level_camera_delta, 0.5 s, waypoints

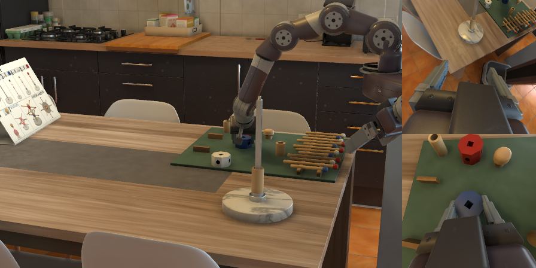R 153 666 2159, 5 74 67, 100 0 -7, 59. L 366 404 1283, -41 67 62, 84 1 54, 94. Base. Camera 1445, 0 29 96, 100 1 0

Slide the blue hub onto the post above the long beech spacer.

R494440465499485497490 L499500501500500500500 B500500500
